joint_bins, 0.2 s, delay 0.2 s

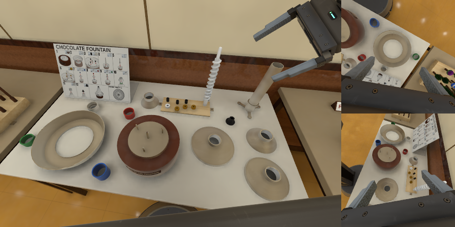R joints 129 70 -90 122 -62 40 -115, 425 -271 457, 20 68 -70, 93 8 35, 110. L joints -14 140 19 105 -72 46 128, 426 458 428, 0 0 -100, 0 100 0, 110. Torso joints 671. Base. Camera 125 -8 640, 62 -6 -78, -9 -100 0

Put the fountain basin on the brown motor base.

115 146 125 120 136 112 150 255 128 128 128 128 128 128 128 255 128 128 128 128
